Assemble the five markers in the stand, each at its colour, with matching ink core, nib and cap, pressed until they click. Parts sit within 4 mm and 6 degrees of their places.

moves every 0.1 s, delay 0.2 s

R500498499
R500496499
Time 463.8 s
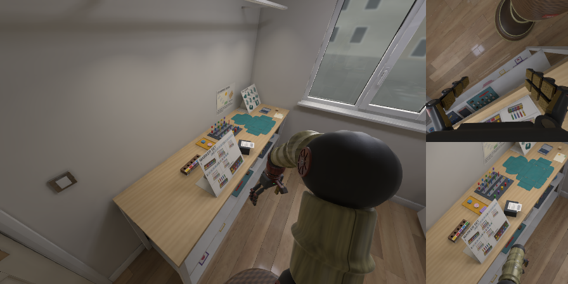C537 R568681366500600500407500464132e548543287

R500491498e500492502
R499483498e500484503
R499475499e500478501
R500473499e499478500
R500474499e500479500
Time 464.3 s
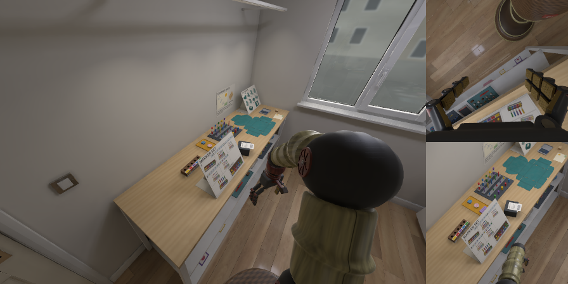C537 R568680366500600500407500464132e548543287

R500477498e500480502
R499478498e500480502
R499478499e500480502
R500479499e500481503
R500479499e500481503
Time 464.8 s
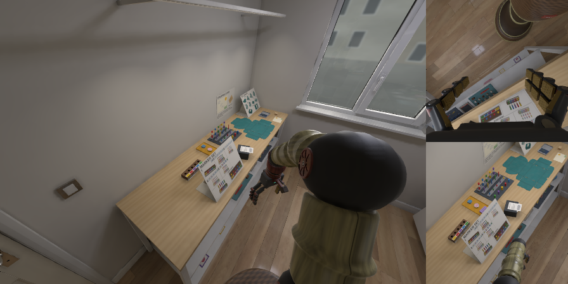C537 R568679366500600500407500464132e548543286

R500483499e501482505
R500490498e501487506
hold
R499499498
R499498499
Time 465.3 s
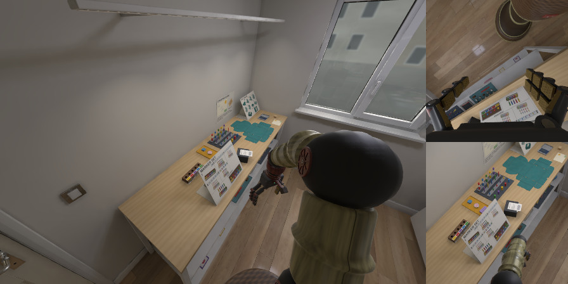C537 R568681366500600500407500464132e549543288

hold
hold
B500498501
B502495502
B503490504
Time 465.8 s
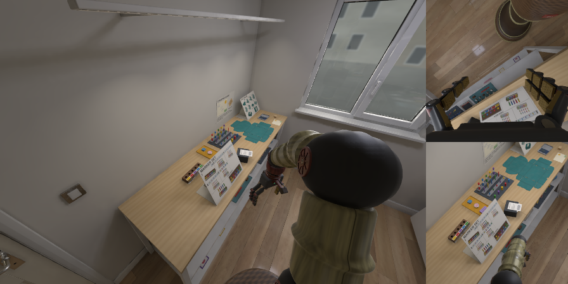C537 R568680366500600500407500464132e549543288

B505485507
B506480509
B508476511
B509471513
B510467515
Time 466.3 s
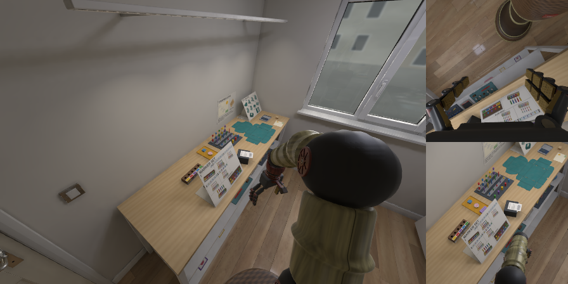C537 R568680366500600500407500464132e549543288

B512462517
B514458518
B515454520
B516451522
B517447524
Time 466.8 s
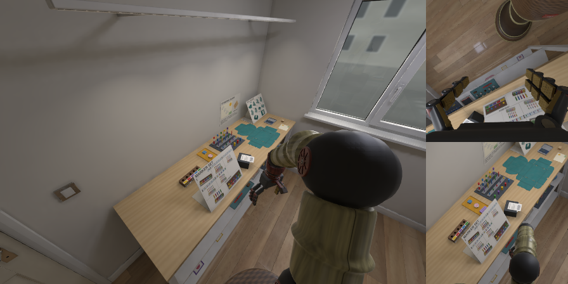C537 R568680366500600500407500464132e547543286

B518444525
B519441526
B520438527
B521436529
B522434530
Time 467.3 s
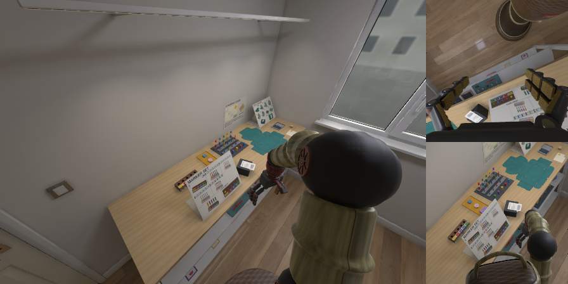C537 R568680366500600500407500464132e546543286

B523432530
B524430531
B524429532
B524429532
B524428532
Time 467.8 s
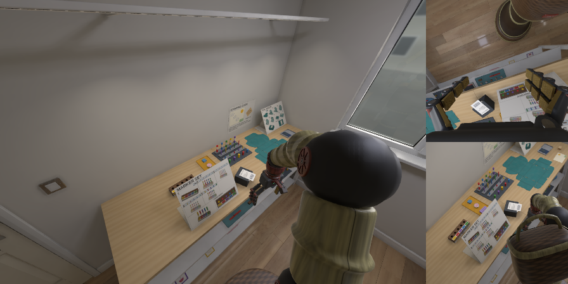C537 R568681366500600500407500464132e546543285

B524428532
B524428532
B524428532
B523429532
B523431531
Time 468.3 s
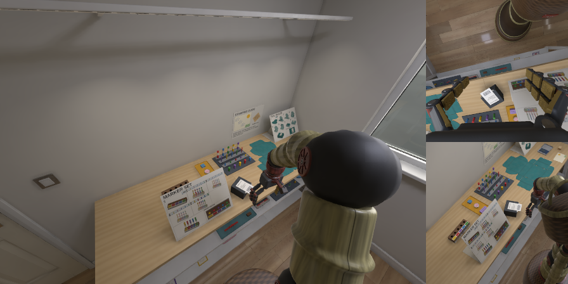C537 R568680366500600500407500464132e548543288

B523432530
B522433530
B521435529
B521438527
B520441526
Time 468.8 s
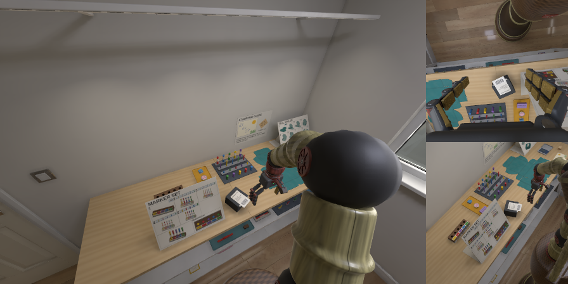C537 R567681366500600500407500464132e546543285

B518444525
B517447524
B516450523
B515453521
B514457519
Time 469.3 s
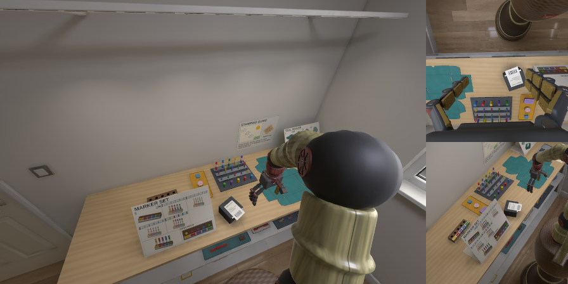C537 R567680366500600500407500464132e548543287

B513462517
B511466515
B509470513
B508475511
B507480509
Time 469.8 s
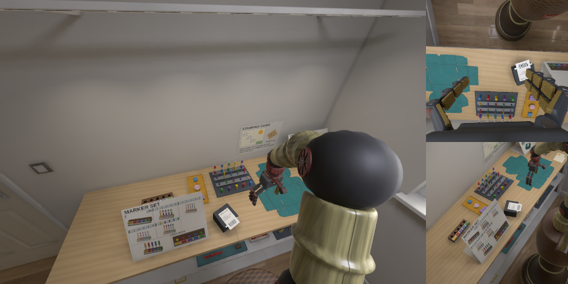C537 R567681365500600500407500464132e548543286

B505484507
B503489505
B502494503
hold
hold
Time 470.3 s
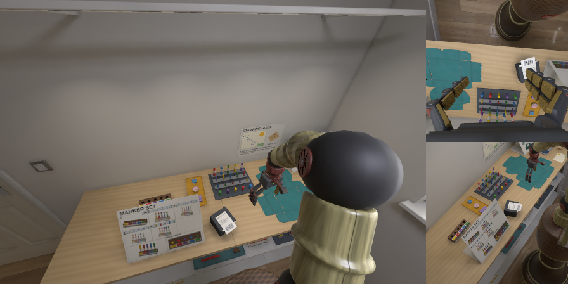C537 R567681365500600500407500464132e548543287

hold
hold
hold
B502500500
B509499500
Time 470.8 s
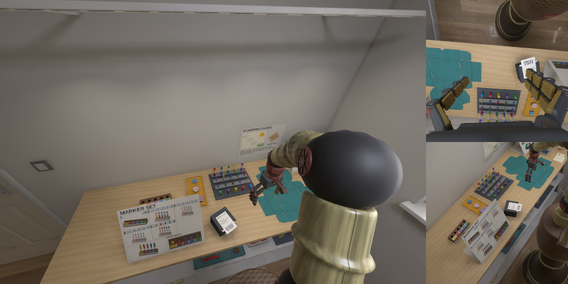C537 R568680366500600500407500464132e548543287

B519498500
B525498500
B524498500
B518498500
B509499500
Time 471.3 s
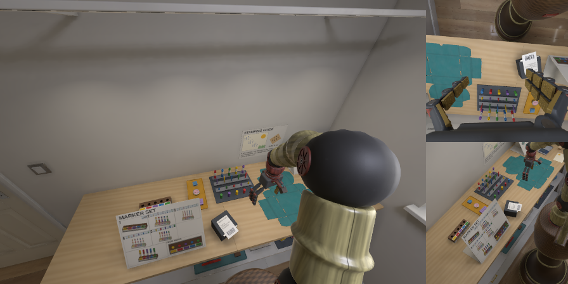C537 R568681366500600500407500464132e549544287

hold
hold
hold
hold
hold
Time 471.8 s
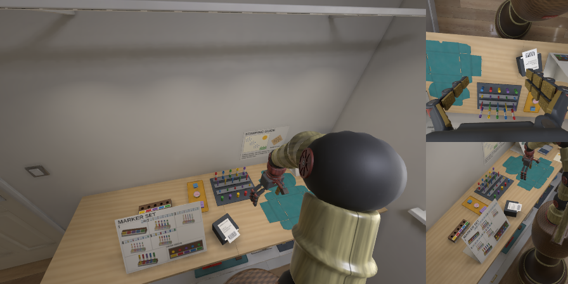C537 R568680366500600500407500464132e548543288

hold
hold
hold
R499501504500500500460
R497505514500500500460
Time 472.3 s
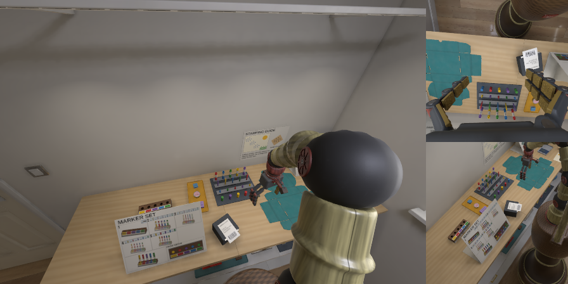C537 R568680366500600500407500464132e548543287

R494511528500500500460
R493515538
R492519545501501500500
R492520547
R491519547501501500500
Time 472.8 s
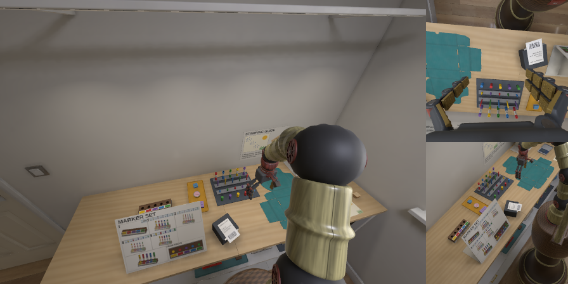C537 R565688382500600499406499465132e550550304

R491519547502502500500
R490519548502502500460
R491519549502502500460
R491519550502502500460
R491520549502503500460
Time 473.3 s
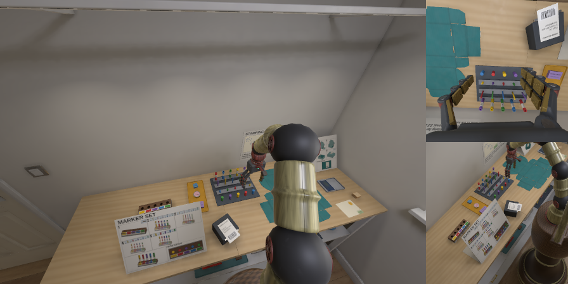C537 R560699408500600499405499468106e550564326

R491520548502503500460
R491519548502502500460
R491519549502502500460
R491519549502502500460
R491519549502502500468
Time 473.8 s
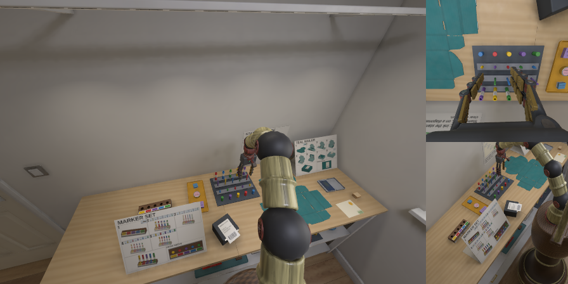C537 R555711434500600499404500472060e549584345

R491519548502502500500
R492517543
R493514535502501500500
R495508525502501500500
R497503514
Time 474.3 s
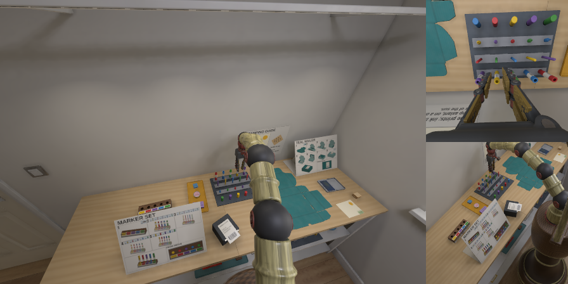C537 R551722457500600499403500475028e547610360

R498499505
R499498501
hold
hold
hold
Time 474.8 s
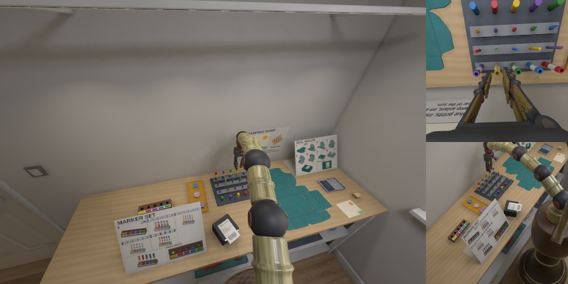C537 R550723462500600500403500475028e546616362

hold
R499496496
hold
R499496497
hold
hold
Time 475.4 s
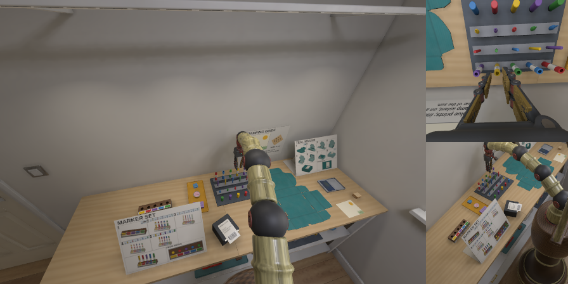C537 R550723461500600501403500475028e546614362

R499506499
R499513499
R499519498
R499518499500500500472
R499513498
